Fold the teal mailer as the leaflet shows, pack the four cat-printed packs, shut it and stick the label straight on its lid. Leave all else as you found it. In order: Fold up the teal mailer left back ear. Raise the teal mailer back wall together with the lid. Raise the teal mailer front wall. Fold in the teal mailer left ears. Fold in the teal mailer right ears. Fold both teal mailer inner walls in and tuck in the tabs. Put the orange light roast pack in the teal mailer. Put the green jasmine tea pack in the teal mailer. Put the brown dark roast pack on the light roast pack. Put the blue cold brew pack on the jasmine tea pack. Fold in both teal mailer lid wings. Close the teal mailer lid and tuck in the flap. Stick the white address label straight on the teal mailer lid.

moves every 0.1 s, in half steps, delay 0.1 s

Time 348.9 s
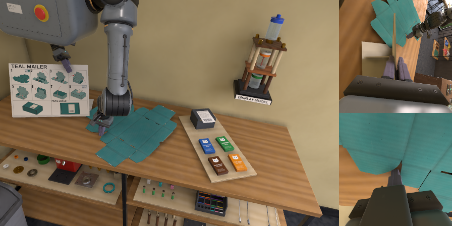C534 R428706486484599503596517478000e466603414 L373648549552574457494453412013e290565532

hold
hold
hold
hold
hold
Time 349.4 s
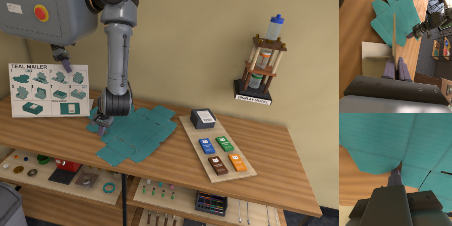C534 R428706486484599503596517478000e466603414 L373648549552574457494453412013e290565532

hold
hold
hold
hold
hold
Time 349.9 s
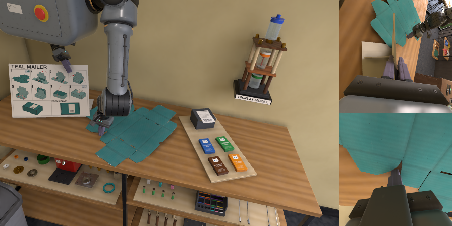C534 R428706486484599503596517478000e466603414 L373648549552574457494453412013e290565532

hold
hold
hold
hold
